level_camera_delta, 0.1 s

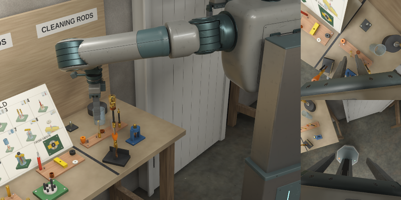R 299 576 1614, 0 100 0, 92 0 40, 128. L -248 903 1502, 0 100 0, -10 0 100, 33. Base. Camera 1032, -1 48 87, 100 2 0

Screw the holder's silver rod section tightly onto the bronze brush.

R500500500 L500509500500500500493 B500500500
